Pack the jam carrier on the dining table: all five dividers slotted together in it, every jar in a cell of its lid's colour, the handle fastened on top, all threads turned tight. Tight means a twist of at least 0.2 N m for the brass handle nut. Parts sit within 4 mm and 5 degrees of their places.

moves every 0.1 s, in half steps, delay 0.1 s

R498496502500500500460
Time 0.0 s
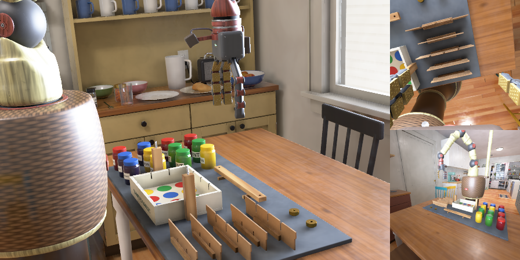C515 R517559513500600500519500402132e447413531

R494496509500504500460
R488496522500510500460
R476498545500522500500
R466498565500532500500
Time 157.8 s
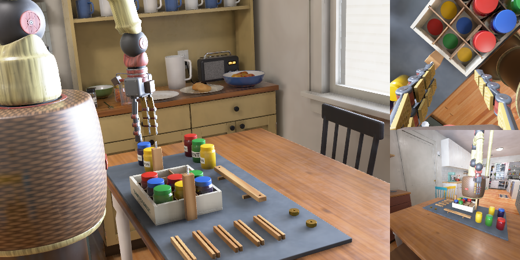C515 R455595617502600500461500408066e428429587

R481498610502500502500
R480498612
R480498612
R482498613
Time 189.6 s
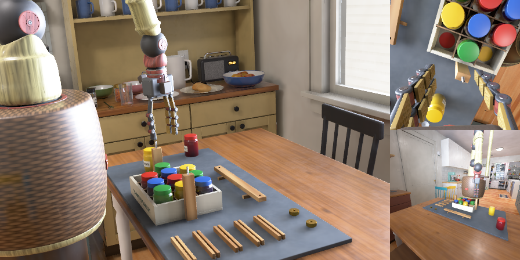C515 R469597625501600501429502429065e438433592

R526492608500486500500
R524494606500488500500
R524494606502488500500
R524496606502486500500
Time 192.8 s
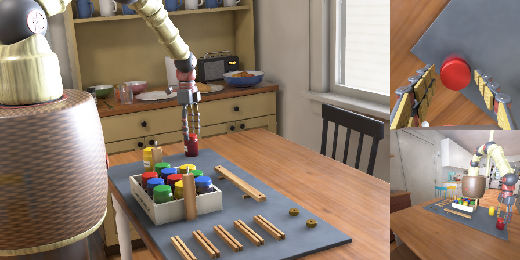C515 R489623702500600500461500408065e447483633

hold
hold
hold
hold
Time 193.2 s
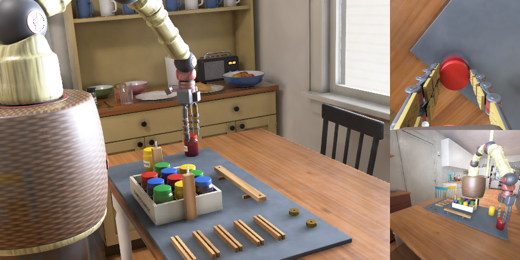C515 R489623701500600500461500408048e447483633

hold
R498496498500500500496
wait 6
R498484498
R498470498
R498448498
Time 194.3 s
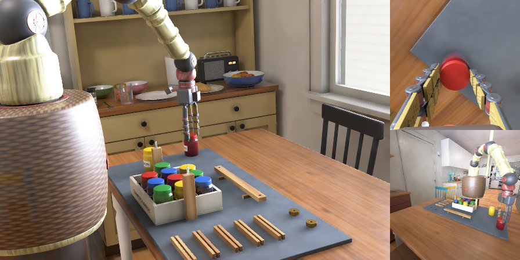C515 R489622701500600500461500408048e447483633

R498432498
R498422498
R498428498
R498444498
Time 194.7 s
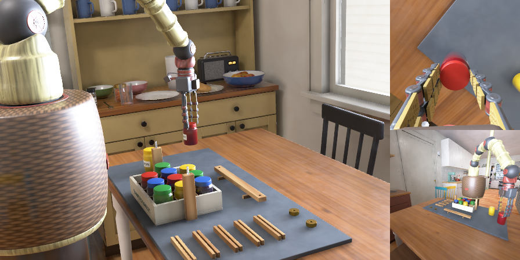C515 R489609701500600500461500408048e445474631

R498462500
R498480500
hold
R499494496
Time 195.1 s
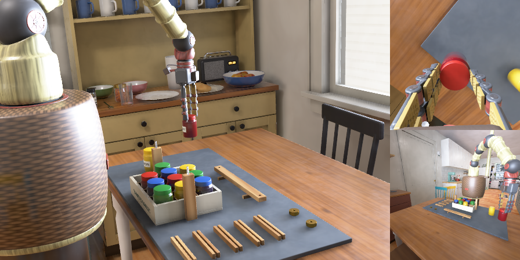C515 R489604702500600500461500408048e444469630

hold
hold
hold
R497494481
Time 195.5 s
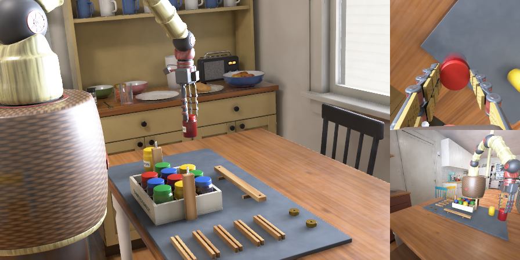C515 R489603701500600500461500408048e444468630

R495494460
R492494432
R489492411
R488494394
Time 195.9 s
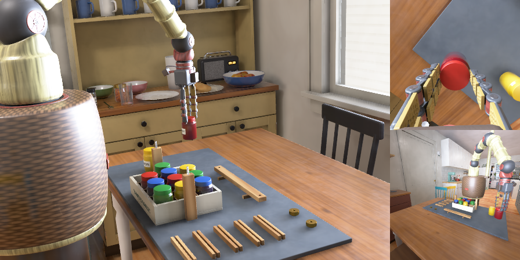C515 R488603692500600500461500408048e444464626

R489494390
R489496390
R488496392
R487496390
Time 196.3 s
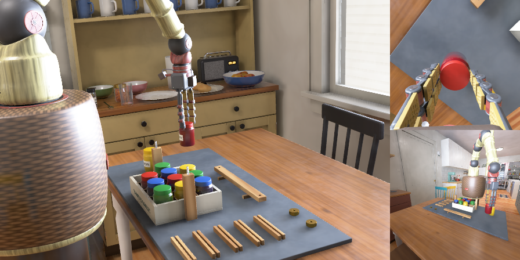C515 R486603670500600501461501408048e445453617

R487496390
R487494390
R489494390
R489496390
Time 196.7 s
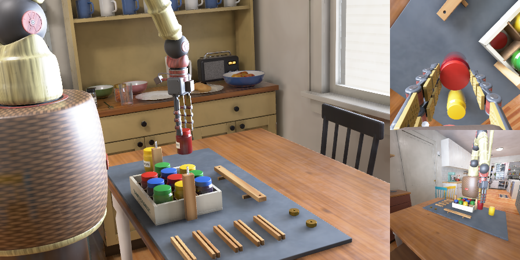C515 R484603648500600501461501408048e446445606

R488496392
R489496401
R489496413
R492500432
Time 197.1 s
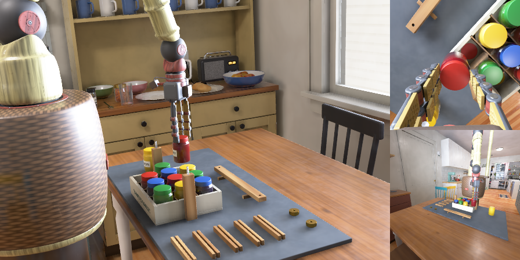C515 R482603627500600501461501408048e447440596

R492504452
R496508475
R498512489
hold
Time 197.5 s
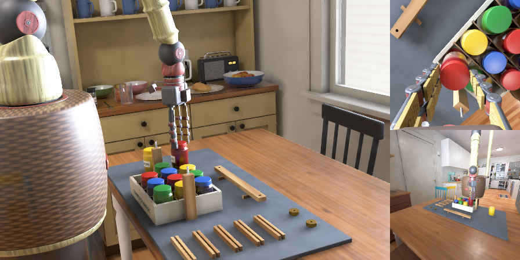C515 R481605618500600500462500408048e448439591

hold
hold
hold
R496502497502500498500
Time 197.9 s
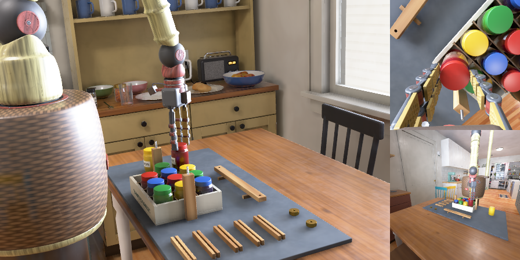C515 R481606618500600500462500408048e449440592

R498508498
R496516497
R498520498
R498528498
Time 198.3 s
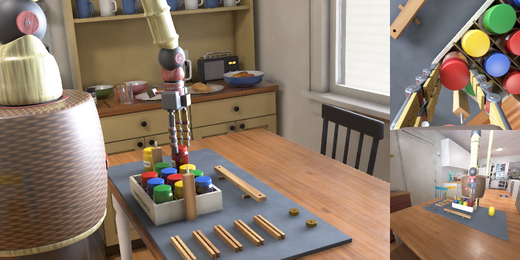C515 R481609618500600501461501408048e449442592

R500532498
R498534498
R496532497
R498522498
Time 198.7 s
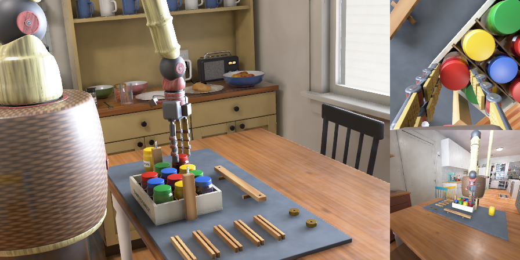C515 R481617618500600501461501408048e453448595

R498514498500500498510
R498506498
R498500498
hold
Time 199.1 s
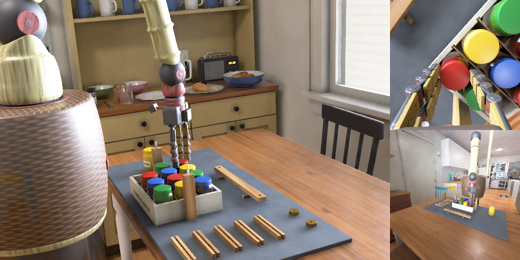C515 R481620618501600500461501408050e454452596

hold
hold
hold
hold
R498480498
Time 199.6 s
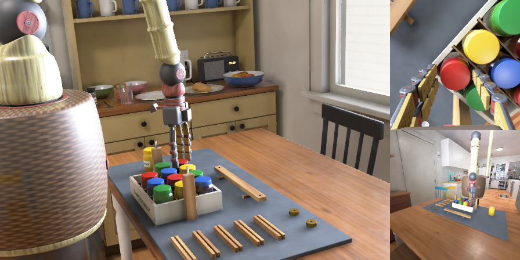C515 R481620618501600501461501408058e454452596

R498466498500496500507
R498458500500488500500
R493464503500480500500
R487470514500470500500
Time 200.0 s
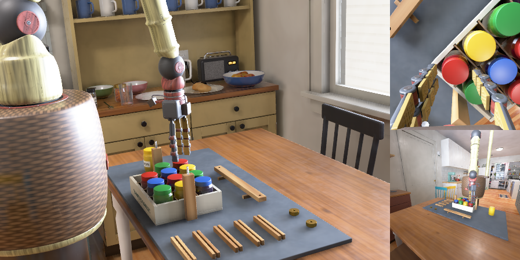C515 R481614618501600501467501406058e452447595

R482474523500462502500
R476484534500458502500
R472492544500458500500
R469496547500460500500
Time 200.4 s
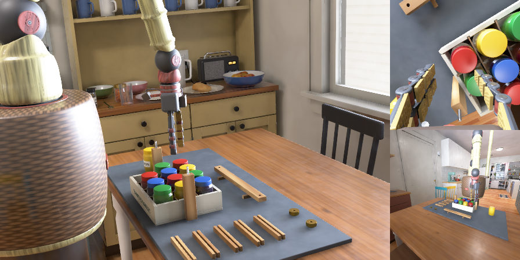C515 R477611624500600501493501400065e448444596

R467496547500460500500
R467496547502460500500
R468498545502458500500
R469496547500458502500
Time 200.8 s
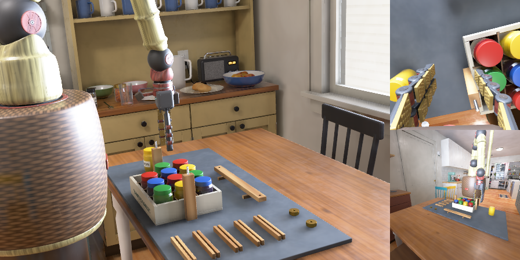C515 R471611635501600501522501403065e443444602

R469496547500460502500
R469496549502460500500
R467498547502460500500
R467496547500458500500
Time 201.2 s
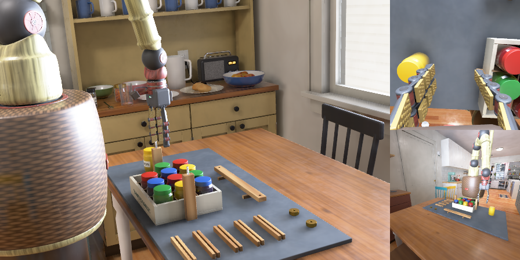C515 R464611645500600500550500413065e439446608

R469496547500458500500
R469496547502460500500
R468498545502460500500
R470498545502460500500
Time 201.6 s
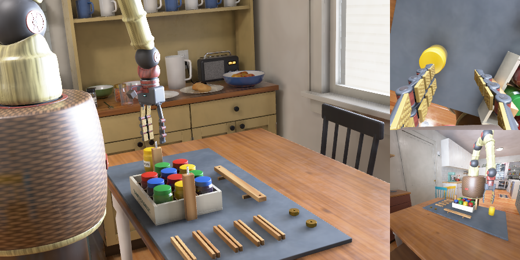C515 R458611655500600500573500432065e434447614

R472502542500460500500
R478508531500464500500
R486512520500470500500
R491512507502480500500
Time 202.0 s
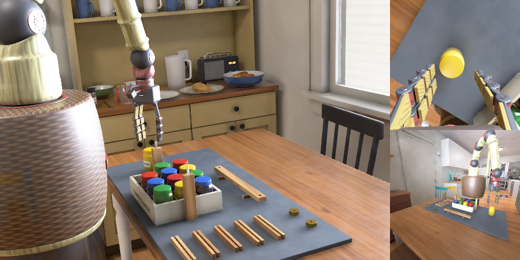C515 R453612664500600500589499454065e430450618

R496508501502488500500
R498502498
hold
hold
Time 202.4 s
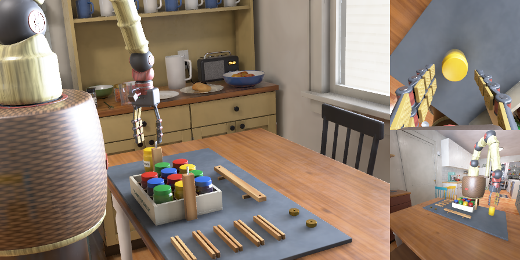C515 R453614665500600500592500461065e430452620

R498506498
R498518500
R498530498
R498534498
R500528498
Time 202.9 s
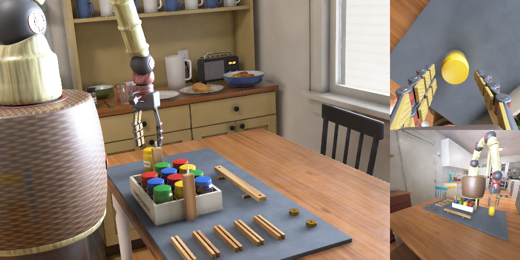C515 R452618665500600500592500461065e430455622

R498516498
R498504498
hold
hold
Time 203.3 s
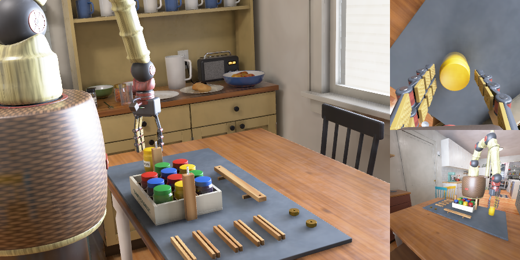C515 R452623665500600500592500461065e431459623

R498496498500500500480
hold
R498498500
hold
hold
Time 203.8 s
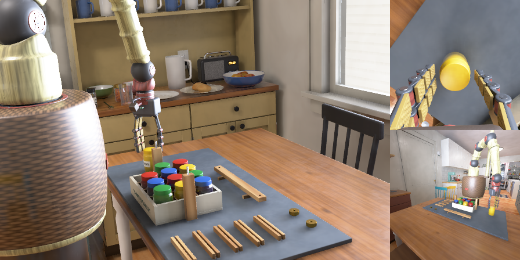C515 R452623665500600500592500461064e431459623

hold
hold
hold
hold
R498496498500500500496
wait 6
R498484498
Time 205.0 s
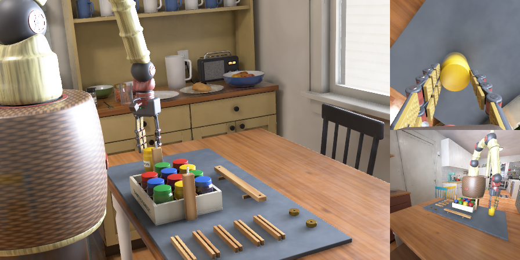C515 R452623665500600500592500461048e431459623

R498470498
R500448498
R499434496
R498422500
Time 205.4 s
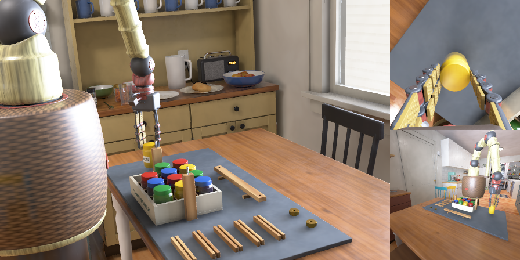C515 R453617665500600500592500461048e430455621

R498420498
R498424500
R498432500
R498446500
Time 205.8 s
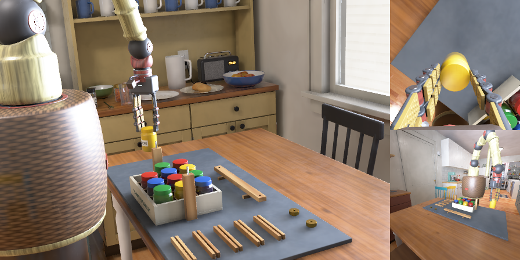C515 R452602665500600500592500461048e428444616

R500462498
R500480498
R498490498
hold
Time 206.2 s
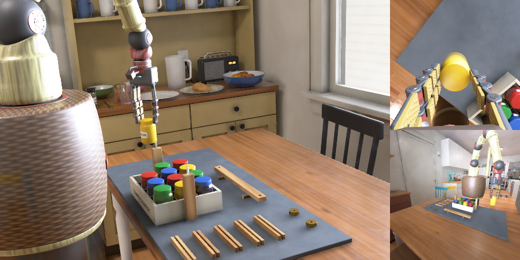C515 R452596665500600500592500461048e426439612

hold
R499478496
R499456492
R498430477
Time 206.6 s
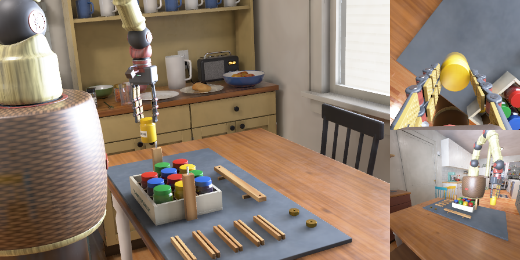C515 R452594665500600500592500461048e426438612

R498418455
R497426426
R498446404
R499470392
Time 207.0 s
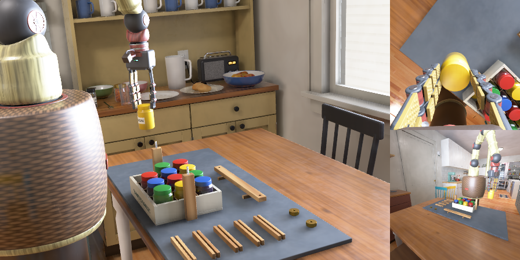C515 R452579654500600501592500461048e422426601

R499484390
R498494386
R498500386e499486445
R497512388
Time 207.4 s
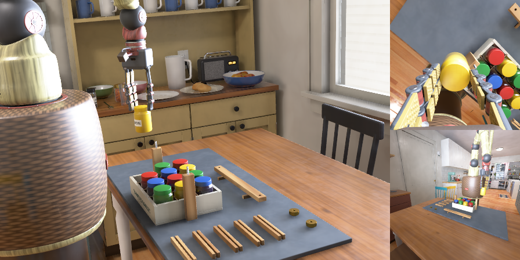C515 R452577631500600501592500461048e421419587

R497528392
R498552406
R499574427
R500586453
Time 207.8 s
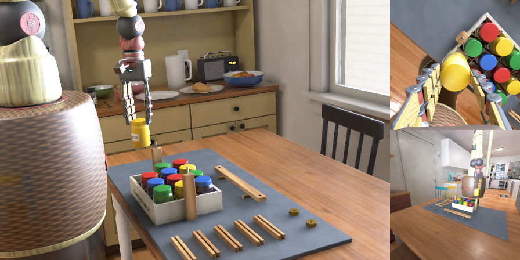C515 R452585611500600501592500461048e423419579

R500586476
R498572489500500500500
R497554493
R497532495
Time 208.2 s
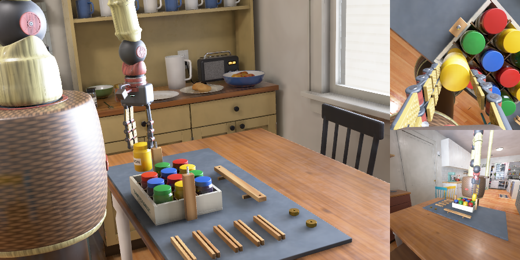C515 R453602607499600500592500461048e433431586

R497518495
hold
R498500498
hold
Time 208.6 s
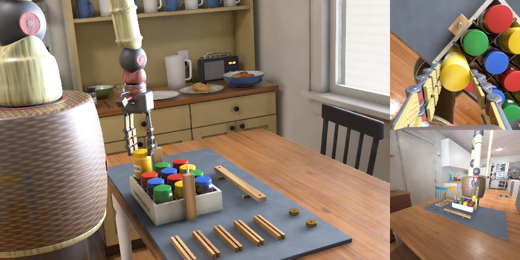C515 R452606606500600500592500461048e435435589

hold
hold
R498500498
R500504500502500500500
R500508500
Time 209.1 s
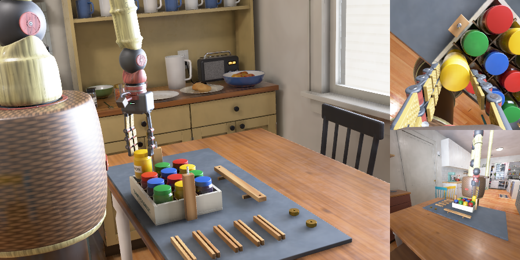C515 R452607607499600500592501461048e436435589

R500508500
R497508495
R496506497
R498506498
